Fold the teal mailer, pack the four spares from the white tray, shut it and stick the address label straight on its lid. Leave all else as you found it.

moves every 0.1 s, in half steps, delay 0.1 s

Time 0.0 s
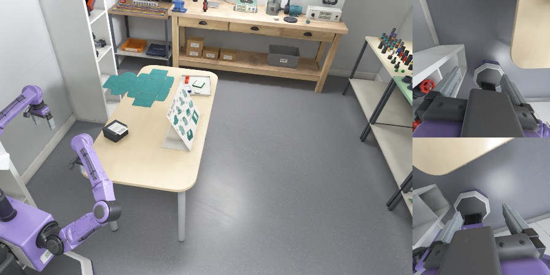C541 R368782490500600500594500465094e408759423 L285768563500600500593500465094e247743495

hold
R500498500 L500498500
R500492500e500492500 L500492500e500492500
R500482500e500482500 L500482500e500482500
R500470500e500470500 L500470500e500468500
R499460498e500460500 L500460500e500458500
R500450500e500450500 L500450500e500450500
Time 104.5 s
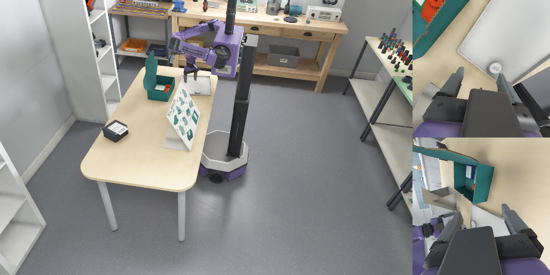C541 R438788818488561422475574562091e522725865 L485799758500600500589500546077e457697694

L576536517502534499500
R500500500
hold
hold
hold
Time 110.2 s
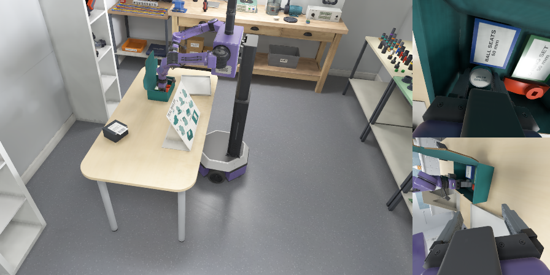C541 R438788818488561422475574562091e523725865 L427826739500600500514500599049e455716682

R500500500500500500475 L500500500500500500510
L500500500500500500508
hold
hold
L500492500
L500454500
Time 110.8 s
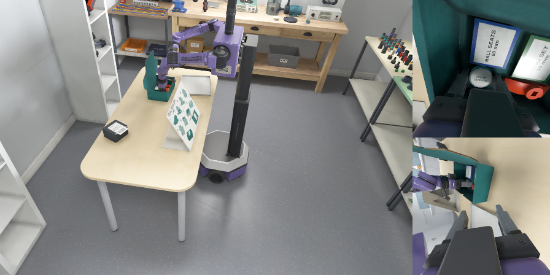C541 R438788818488561422475574562066e523725865 L427826739500600500514500599057e455716682

Re500498500 L500408500e498438471
L500372500e500414462
L501362494504500499500e505414445
L495376468520508502500e515426399
L491398436539514505500e531456344
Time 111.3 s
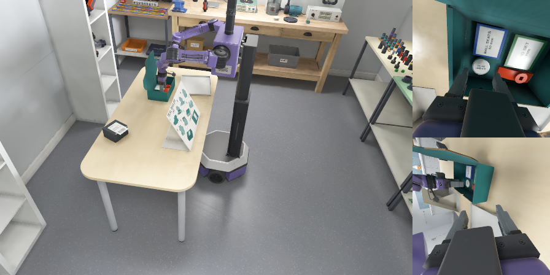C541 R438789818488561422475574562066e522725865 L426809739499600501514500599057e455705676

L485430403553522507500e555494297
L483454381562524508500e581530285
L483472371565524505500e600562300
L481478368565524502500
L480480366564524501500
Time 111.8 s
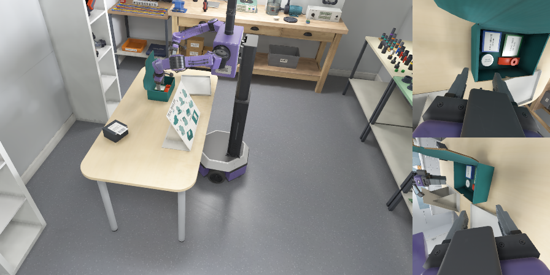C541 R438788818488561422475574562066e522725865 L424794722498594534528468591057e465703641

L477480363564524501500
R500500500 L479478362564524498500
L478478368563522496500
L483482404549516498500
L488488446
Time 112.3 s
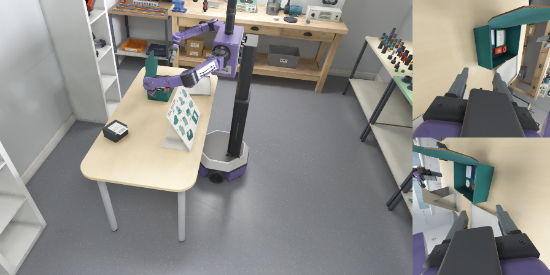C541 R438788818488562422475574562066e522725865 L419790692510568573540431560057e483716621

hold
hold
hold
hold
L502502499 B504500500
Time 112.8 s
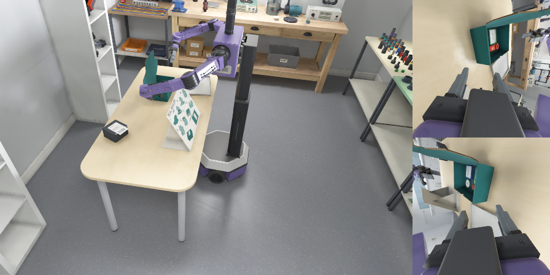C541 R438788818488561422475574562066e522725865 L418788688511562578542426552057e483717621

B516500500
B533500500
B546500500
B552500500
B551500500
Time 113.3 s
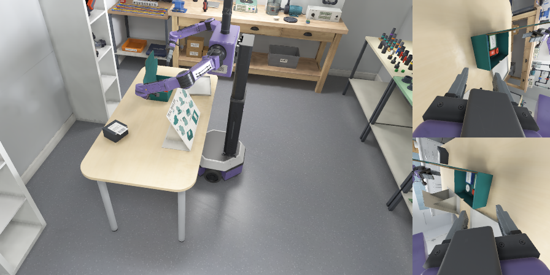C541 R424788821488562422475574562066e506725868 L405788691511562578542426553057e467717624

B542500500
B525500500
hold
hold
hold
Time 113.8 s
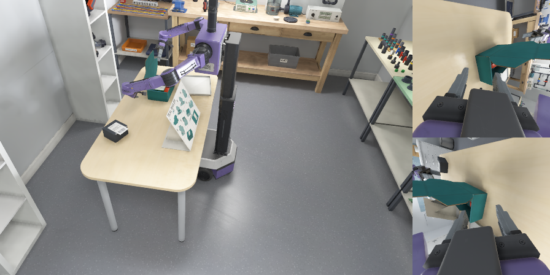C541 R409789824488561422475574562066e495725870 L390789694512562578542426553057e455717626

hold
hold
hold
hold
hold
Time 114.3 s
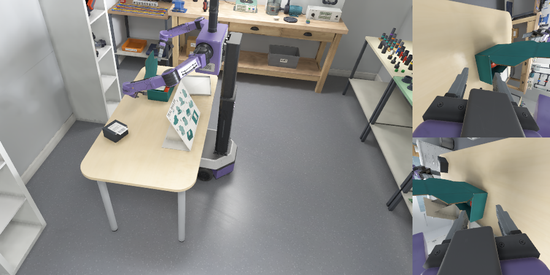C541 R410789824488561422475574562066e495725870 L390789694511562578542426553057e455717626

hold
hold
hold
R487500467 L497500535500500500509
R478500436 L498498565
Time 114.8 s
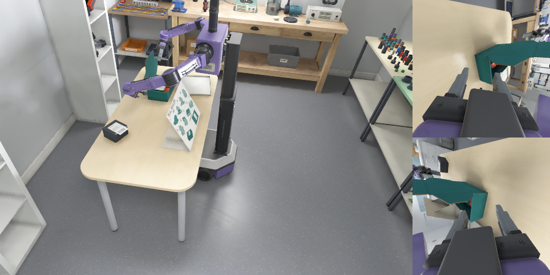C541 R410789823488561422475574562066e495725870 L391789694511562578542426553059e455717626

R476500420 L500498584
R485500428 L505498572
R506500449 L518500546
R525498468501498502500 L534498524500502503500
R534498476501490512500 L541498514503510513500
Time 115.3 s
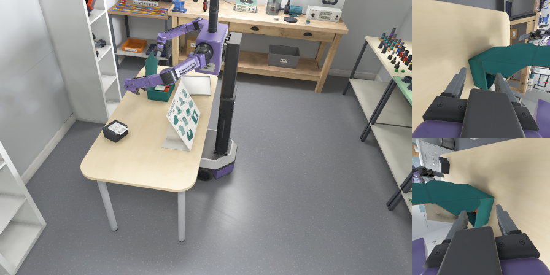C541 R407789811488562422475574562065e491725869 L392788706511562578542426553066e452717628

R532498470504480525500 L542498518504520525500
R528496458505468539500 L539498530507532538500
R523494449507460551500e516510505 L538496542507540551500
R519492442508452562500e511514501 L532494551508548562500
R510490439510444571500e502518496 L527490558510554571500
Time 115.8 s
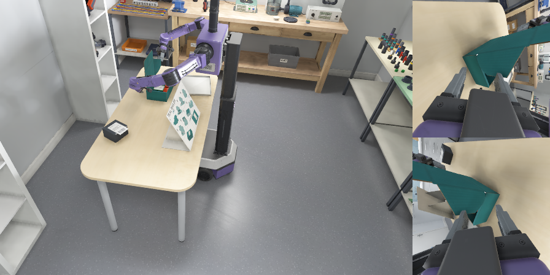C541 R413788804489562422449564558065e495726870 L400788711512561578566436540066e456717626

R497484431512438577500e487516490 L516482566512560577500
R489478427513436581500e478520484 L511478573513564581500
R482474425511436583500 L502474577513564581500
R479474428511440575500 L499474574511560575500
R475482436506458553500 L494482568507542555500e471514528
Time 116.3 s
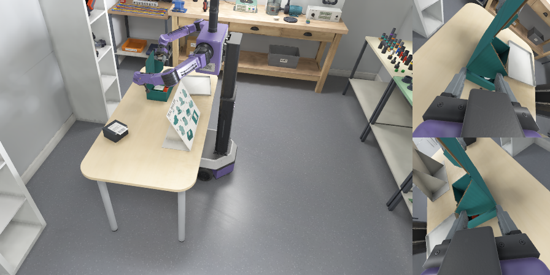C541 R412784790489562422406518528066e491729867 L402784725512561578598481500066e452718629

R470490445503478530500 L488490560e469516532
R466496456 L481496553
R465498464 L477498546
R474500477 L482500532
L489500516
